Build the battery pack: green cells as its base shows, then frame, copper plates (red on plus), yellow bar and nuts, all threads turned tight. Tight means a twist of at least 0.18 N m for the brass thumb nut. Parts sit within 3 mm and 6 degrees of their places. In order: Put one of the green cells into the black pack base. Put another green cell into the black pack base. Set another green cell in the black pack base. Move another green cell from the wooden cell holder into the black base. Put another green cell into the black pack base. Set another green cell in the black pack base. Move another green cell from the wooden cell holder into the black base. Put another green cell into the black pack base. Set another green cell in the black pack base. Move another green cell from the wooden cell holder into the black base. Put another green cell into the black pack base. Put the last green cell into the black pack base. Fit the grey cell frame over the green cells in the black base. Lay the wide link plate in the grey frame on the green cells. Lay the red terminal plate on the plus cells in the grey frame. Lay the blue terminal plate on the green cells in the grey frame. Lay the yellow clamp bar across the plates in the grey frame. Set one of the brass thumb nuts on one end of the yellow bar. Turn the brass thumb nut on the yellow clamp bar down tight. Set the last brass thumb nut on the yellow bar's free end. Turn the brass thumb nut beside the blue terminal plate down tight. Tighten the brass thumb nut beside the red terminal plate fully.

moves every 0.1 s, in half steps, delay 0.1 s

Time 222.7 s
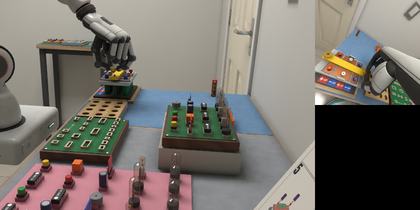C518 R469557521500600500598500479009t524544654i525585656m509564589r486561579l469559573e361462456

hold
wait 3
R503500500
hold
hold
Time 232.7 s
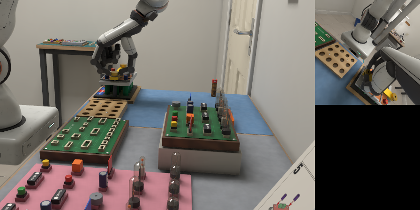C518 R469561522500600501403500474012t525542654i525591656m509561598r486558587l469558578e412461492

R499500499497396500500l501498504
R497498497497396500500m500500502r500500503
R497496497499396499500m500501501r500500503l500500502
R499498496499396499500
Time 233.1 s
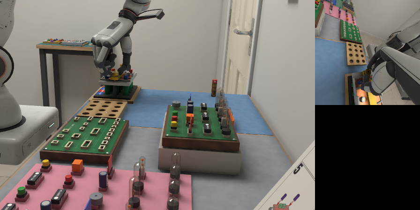C518 R469561522500600501450501413012t525542654i525591656m509561604r486558591l470555583e403458492

R499498496499396499500r500499502
R500498497499396499500
R500498497500396497500
R500498497500396497500m500500501
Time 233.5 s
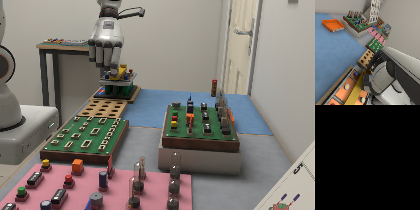C518 R469561521499600500526501403013t525542654i525591656m509562605r486557594l470556584e388456480

R500496497500398497500
R500496497500402497500
R500498497501416499500t500505500i500495500
R499498499503436497500
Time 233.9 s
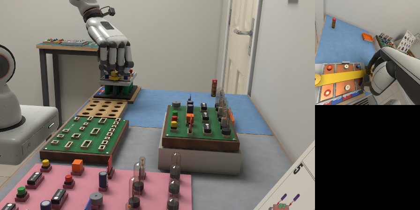C518 R469561521499600499585501447013t525542654i525591656m509562606r486557594l470556584e371458463

Ri500495500
R499498499501512499500t499500500i500498499
R499498499501550499500t500503498i501494497m500500496r500501497l501500498
R499500499500578500500t500507496i501491495m500499495r500500496l501501496
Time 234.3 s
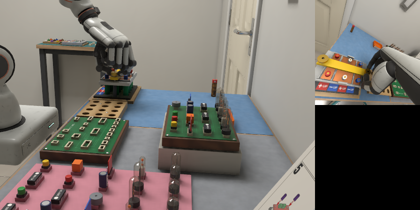C518 R469561521500600500590500456009t524545655i525589657m509562605r486557594l470556584e371458463

R500500500500594500500i502492496r500500496
R499500501499600501500t501508497i501492497m500500495r500500496l501501496
R500500500499604501500m500500495r500500496l500501497
R501500501500604503500m500500496r500500496l500501497
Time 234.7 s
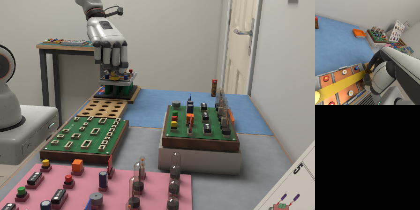C518 R469560521501600500548500413006t524546654i525586656m509561600r486557589l470557580e384456476

R500500500500606503500t502509497m500500496r499501496l500501497
R501500499500604503500m500500496r499501496l500501497
R501500499501604501500m500500496r500501496l500501497
R501500499501606501500m500501497r500501497l500501497
